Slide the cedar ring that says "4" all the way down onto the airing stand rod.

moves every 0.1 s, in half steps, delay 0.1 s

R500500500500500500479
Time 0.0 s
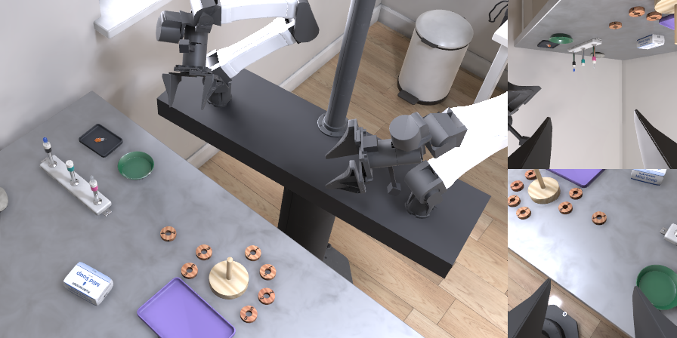C552 R474776514494569428402510518075 L553774462408538507497512401075

R491506497504496508500
R474512489512488521500
R463516473519468544500
R454516455529446571500
R453518440531426589500
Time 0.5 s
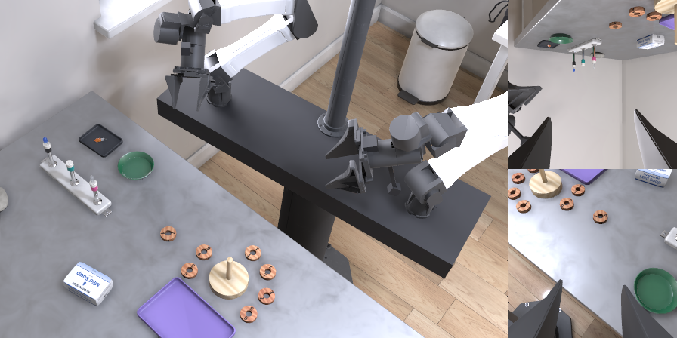C552 R474777511495570429400499506054 L553774462408538507497512401075

R456520430532412600500
R459520423528402605500
R462520419525396606500
R466526419524394603500
R468528419522392603500
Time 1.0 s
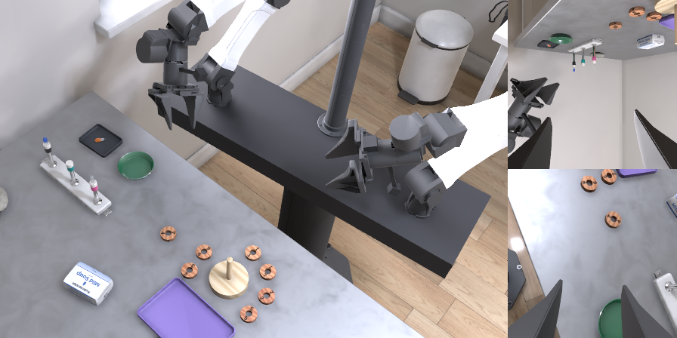C552 R472782499498579439420462454054 L553774462408538507497512401075

R468530419520392602500
R469530418516390601500
R467530417514388602500
R466532414512388601500
R467532411510386601500
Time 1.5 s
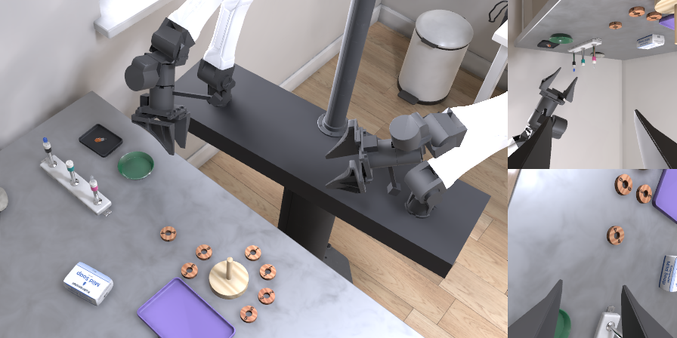C552 R471788486495584445480446418054 L553774462408538507497512401075

R466532408510388601500
R465532404507388602500
R464532401506388601500
R464534395503388602500
R464536388501388604500
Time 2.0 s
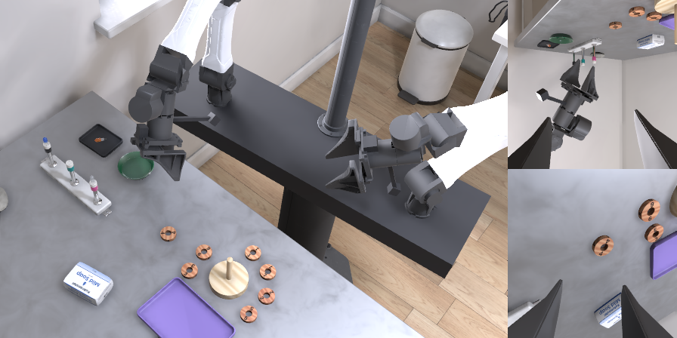C552 R469795473488583445551458425054 L553774462408538507497512401075

R467550392499392601500
R475566401499398595500
R480576409498414582500
R483576414494432568500
R490576437495452547500
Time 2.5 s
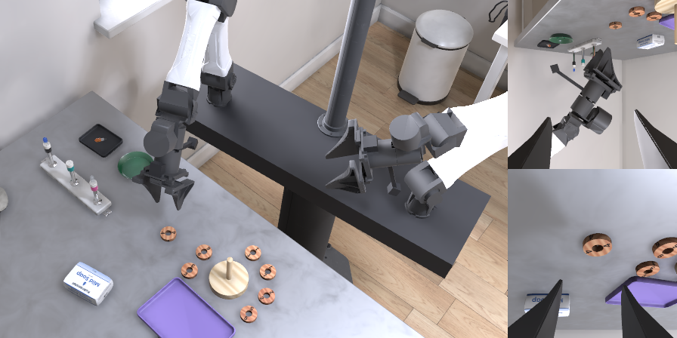C552 R468807459484578439593491464054 L553774462408538507497512401075

R498578470502472526500
R501568496506486513500
R504552508509494505500
R504534508
hold
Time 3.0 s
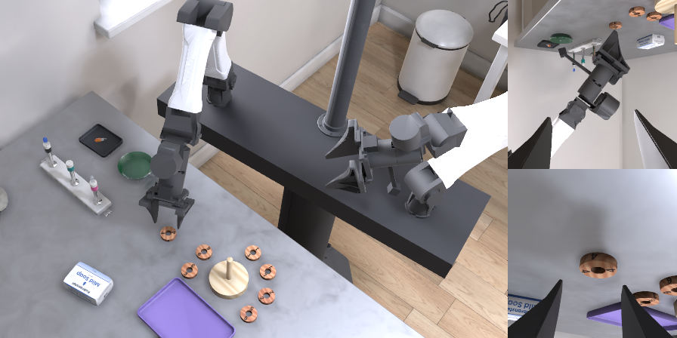C552 R468816455484577438597500475054 L553774462408538507497512401075

hold
R503516492496502501500
R501520477485508499500
R503528473482510498500
R505542480
R507550492492508497500
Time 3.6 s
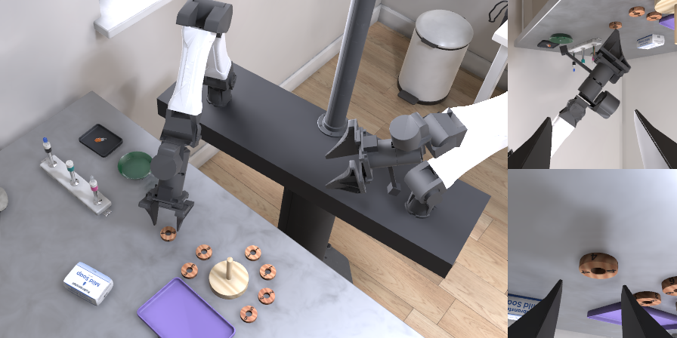C552 R467817453483574435596499473054 L553774462408538507497512401075

R508548503499506497500
R506540506503504499500
hold
hold
R504520506504502499460
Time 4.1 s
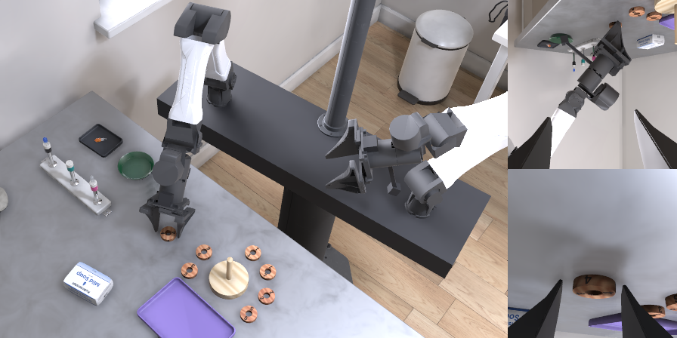C552 R468822453482573434596497471054 L553774462408538507497512401075

R506520506504502499460
R506520506504502499460
R504520508504502499463
R504512508
R504482508
R504448506506502500500
R513414500508504501500
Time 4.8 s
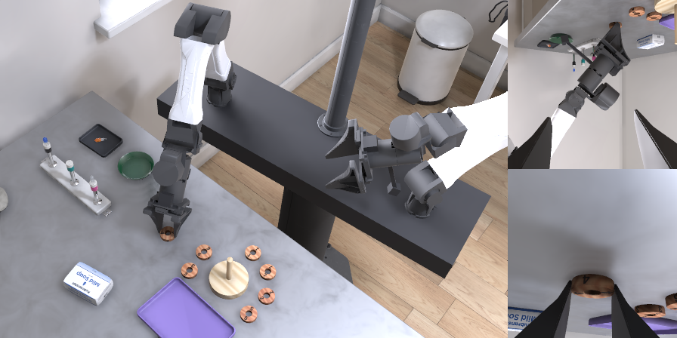C552 R468822453482573435596497471036 L553774462408538507497512401075

R523384487510504501500
R540372457507504504500
R559380431506502506500
R578400425506500506500
R594420429508498507500
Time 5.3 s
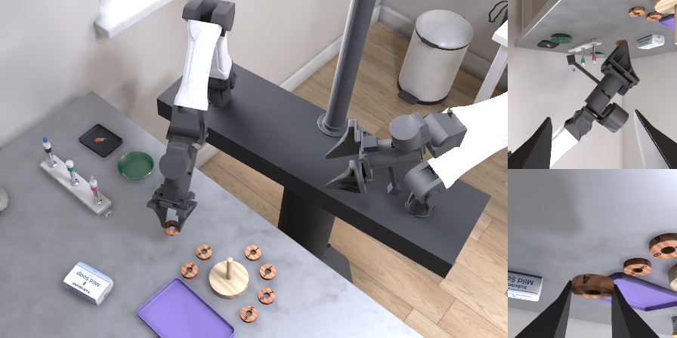C552 R474803444481573434596499472036 L553774462408538507497512401075

R604438430508498507500
R607458433509496505500
R604474443507496504500
R598484449506496502500
R590498453504494499500
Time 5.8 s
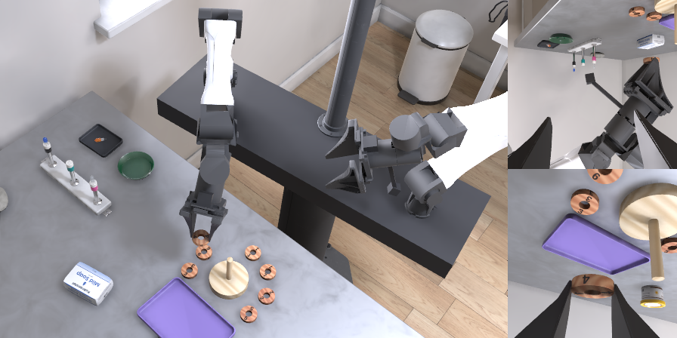C552 R493791430484571431598501478036 L553774462408538507497512401075

R579510455503492497500
R562520460501492496500
R546528469502492494500
R530526481
hold
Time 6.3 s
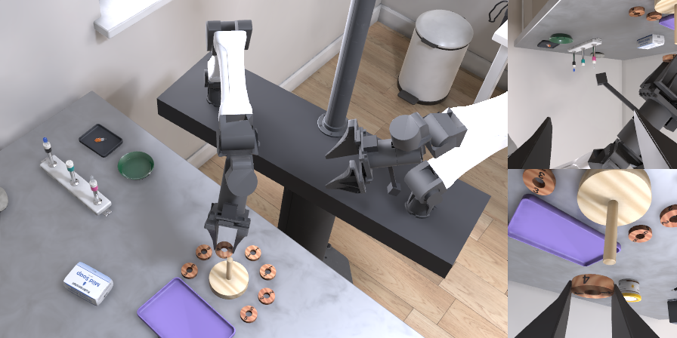C552 R503792424488571431598500482036 L553774462408538507497512401075

hold
hold
R517514487498496493500
R521526488501494490500
R525534488502492488500
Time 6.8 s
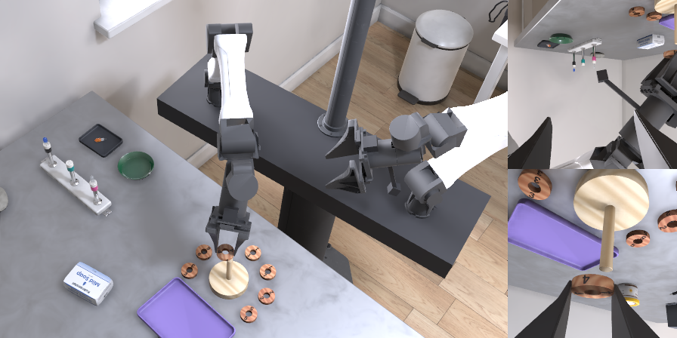C552 R504793424489572431599499483036 L553774462408538507497512401075

R525540488504492489500
R521542488
R515538488
R512538489502498494500
R510536491503500497500
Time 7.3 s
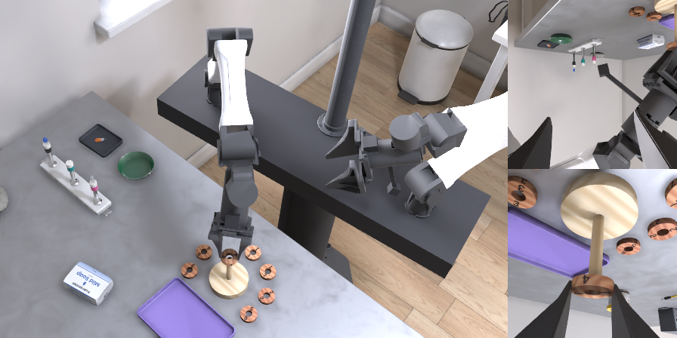C552 R506797423494573432599496486036 L553774462408538507497512401075

R508538494
R506534496
hold
hold
R504530493
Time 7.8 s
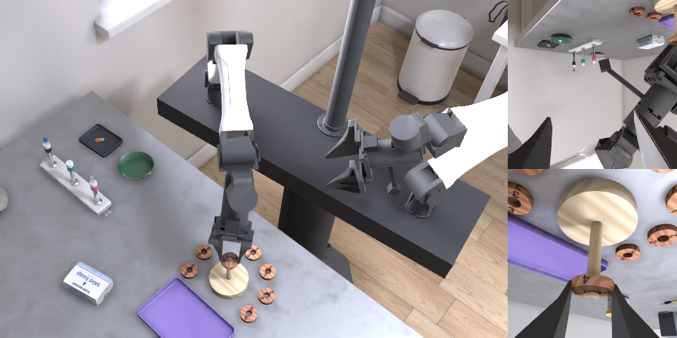C552 R506799423494574433599496486036 L553774462408538507497512401075

R504544493499500497500
R504564493498500499500
R504582495497500501500
R503596499
R500598500
R501590498
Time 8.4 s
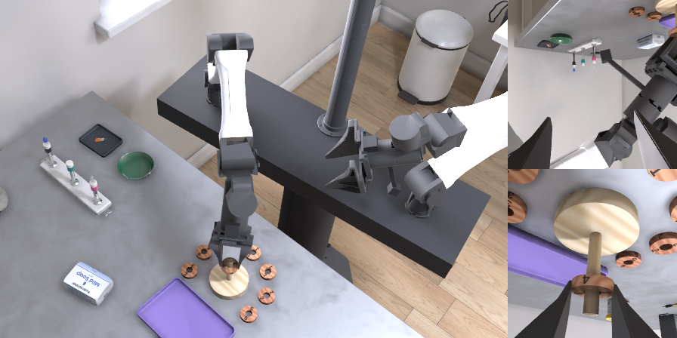C552 R506807423494573432599496486036 L553774462408538507497512401075

R501576498497500503500
R500566500499500502500
R499556504501500503500
R499546504
R498536506503500503500
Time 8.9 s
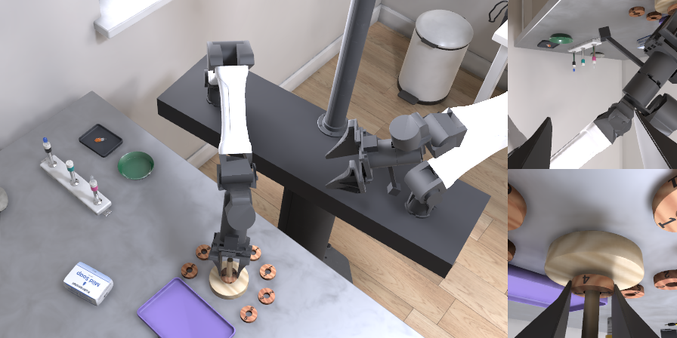C552 R506816423494573432599496486036 L553774462408538507497512401075

hold
hold
R499532510505500504538
hold
hold
